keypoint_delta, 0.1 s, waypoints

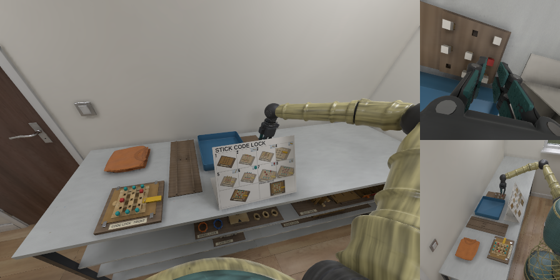R 342 559 704, 0 100 0, 19 0 -98, 22. Base. Camera 1501, 0 60 80, 100 0 0

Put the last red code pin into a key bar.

R504518504499500497500499497 B500500500
